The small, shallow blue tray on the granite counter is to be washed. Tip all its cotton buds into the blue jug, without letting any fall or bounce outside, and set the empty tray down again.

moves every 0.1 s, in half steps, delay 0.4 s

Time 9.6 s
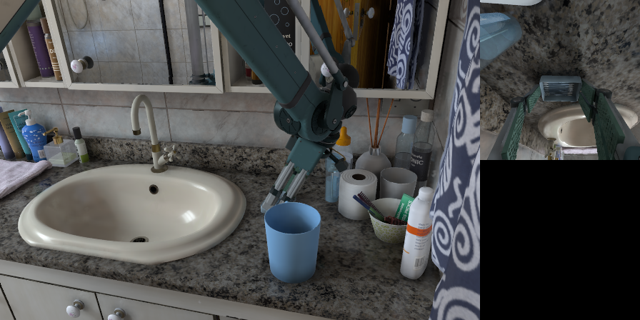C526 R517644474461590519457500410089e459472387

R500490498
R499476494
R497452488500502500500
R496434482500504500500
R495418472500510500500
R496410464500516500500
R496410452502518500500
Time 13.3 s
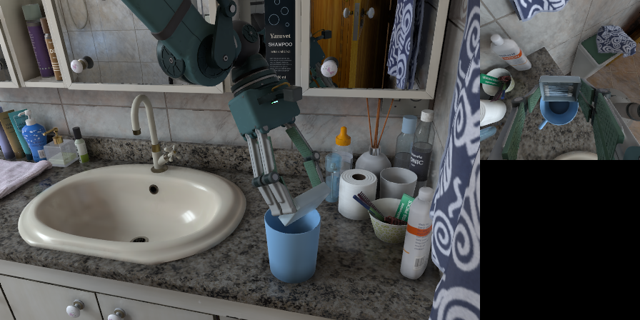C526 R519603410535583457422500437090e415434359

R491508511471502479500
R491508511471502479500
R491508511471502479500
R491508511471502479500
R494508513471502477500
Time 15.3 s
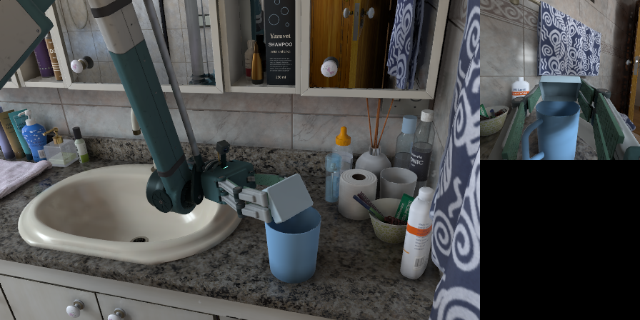C526 R511610420562481424422500437090e435492426

R501490512509498507500
R498484516518498514500
R497480521525498519500
R495478525527496521500
R497482527527494523500
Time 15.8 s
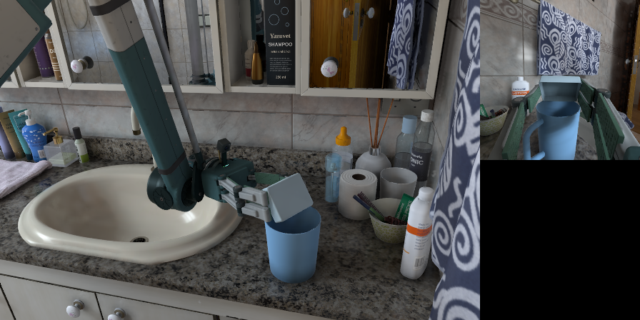C526 R511609421562484423422500438090e435491426

R497482527527494525500
R497482529529494525500
R498484531529494525500
R498486532529494525500
R500486536529492525500
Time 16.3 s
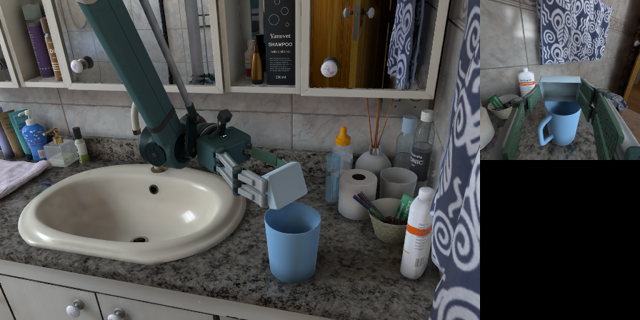C526 R510604427563513424423500436090e425472415

R501486538527492525500
R501490540527492525500
R501492542529494525500
R501494542529494525500
R501496542529492525500
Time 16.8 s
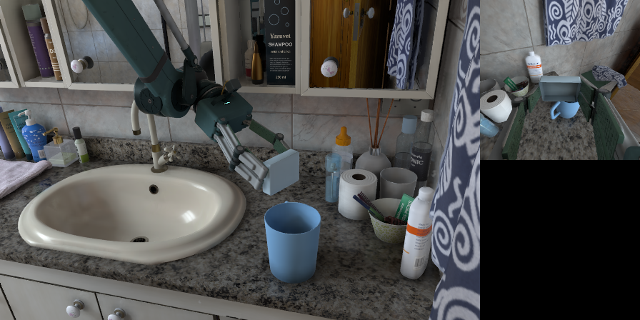C526 R510600436559547434425500433090e417453397

R501500542529492525500
R503502542527494525500
R505504544528494527500
R505506542529494527500
R507512539529494527500
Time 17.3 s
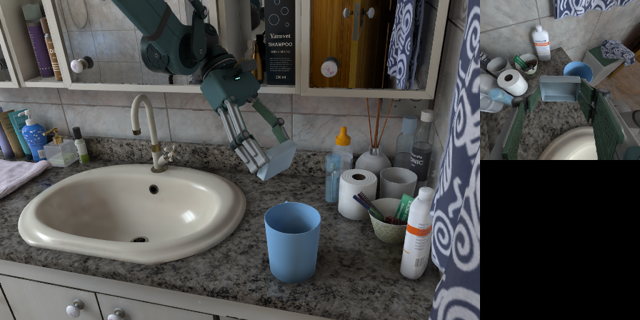C526 R509598448546574452428499430090e413444383

R505516540529494527500
R506518535528494527500
R508520533528494527500
R508526531528494527500
R507528527528496527500
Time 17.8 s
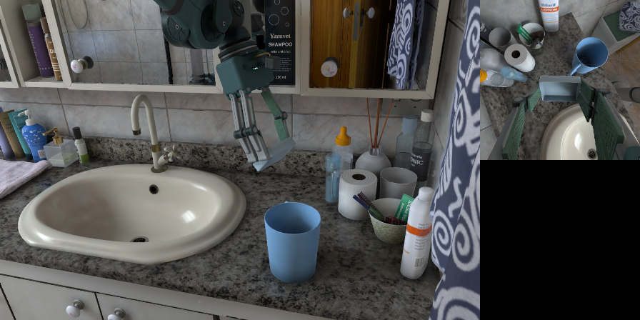C526 R510600460526593474431499428090e415440375

R509532525528496529500
R511536521528496529500
R510540517528496529500
R510544513526494529500
R511552511524494529500
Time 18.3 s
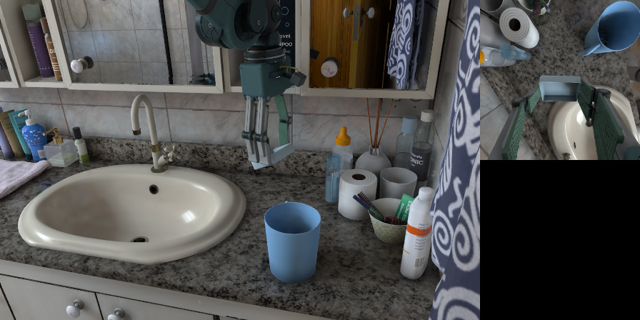C526 R512606468502600497434499425090e423442373

R509562509524496527500
R509578509519496522500
R507590507512496517500
R505588505505498509500
R502574500
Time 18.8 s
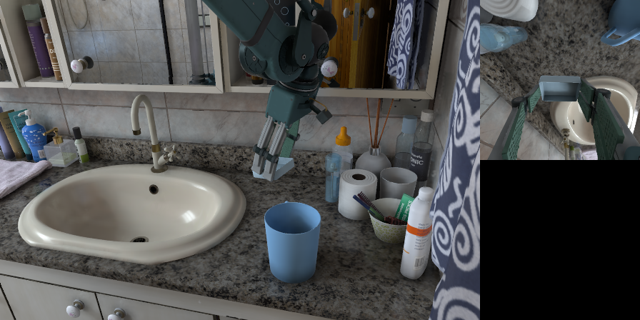C526 R514618473475595520438500422090e438450375

R500552500
R502534500
R500520498
R502512500
R500504500
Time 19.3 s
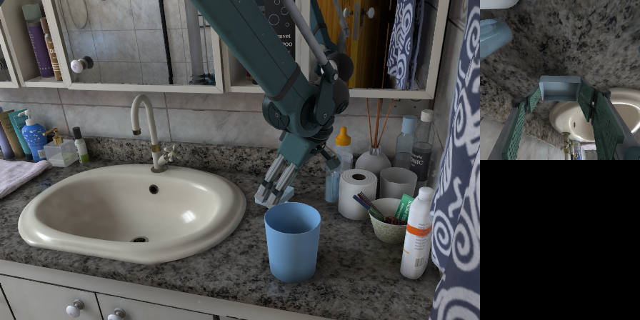C526 R515640474465590527439500421090e455465383

R500502500500500500500
hold
hold
R500500500500500500526
hold
hold
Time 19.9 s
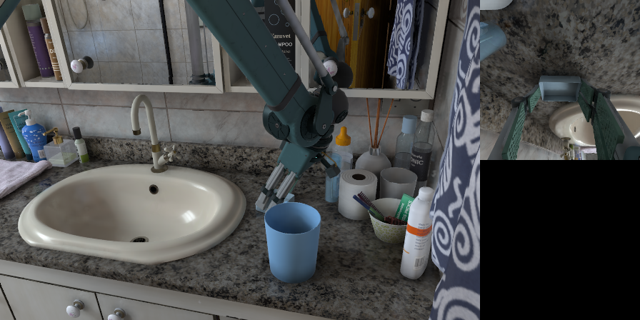C526 R515644474465590527439500421090e457468385

hold
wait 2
R500492500
R500478500
R500454498
R497426494
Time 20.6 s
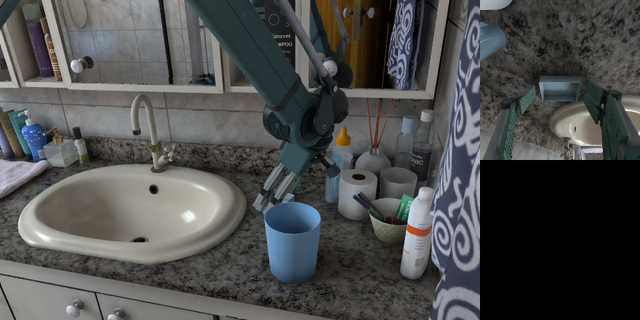C526 R515644474465590527439500421116e457468385

R494408487
R494406481
R493422479
R493446479
R494472485
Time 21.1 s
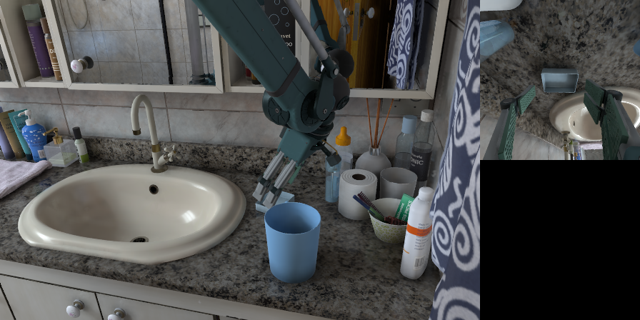C526 R515634473465590526439500420116e452462381

hold
hold
hold
hold
hold
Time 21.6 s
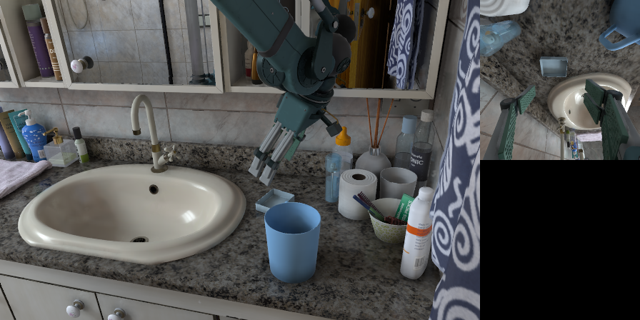C526 R513615468466590526439500421116e443451372

hold
hold
hold
hold
hold
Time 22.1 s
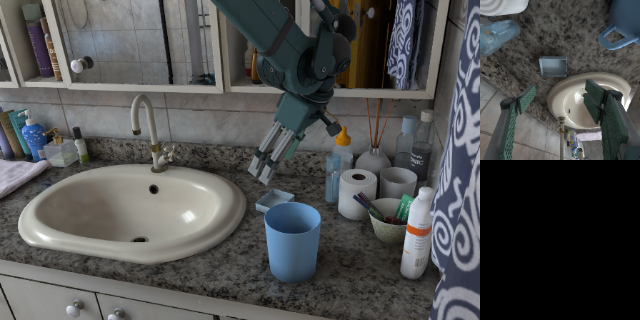C526 R513615468465590527439500421116e443451372

hold
hold
hold
hold
hold
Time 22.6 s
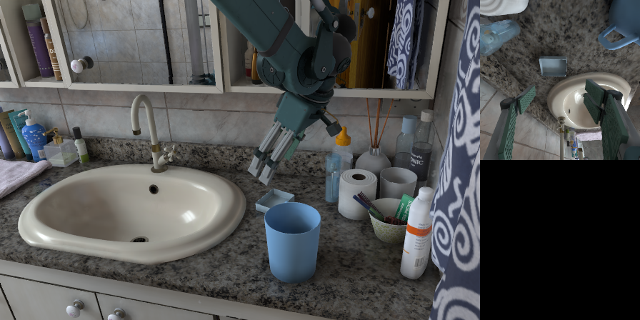C526 R513615468465590527439500421116e443451372

done
